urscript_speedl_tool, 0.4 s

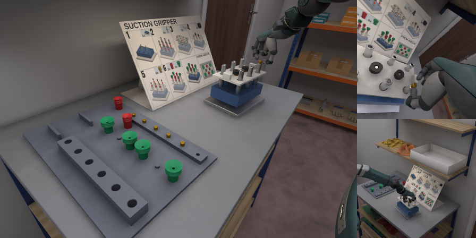R 303 212 731, -2 100 5, -30 -5 95, 14, tips 17 26 106, 17 68 108, 6 43 73. Base. Camera 365, 3 54 84, 100 -5 0

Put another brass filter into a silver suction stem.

speedl(in_tool([0.046, -0.023, -0.036, 0.00, 0.00, -0.09]), a=5)
rq_move(217)
set_thumb([0.000, 0.000, 0.000])
set_index([0.000, 0.000, 0.000])
set_middle([0.000, 0.000, 0.000])
set_base([0.000, 0.000, 0.000])
